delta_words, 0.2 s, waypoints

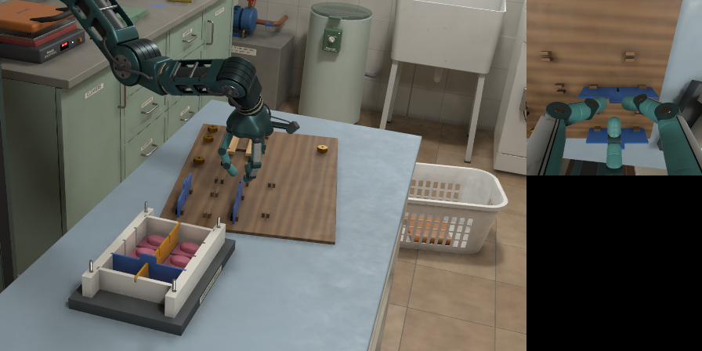R 11 701 1464, -6 100 1, -58 -3 -81, 24, tips 0 -20 152, 18 10 152, -18 10 152. Base. Camera 800, 3 44 90, 100 -8 0

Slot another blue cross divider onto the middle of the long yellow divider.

R left 1 down 14 near 5t500500500i500500500m500500500
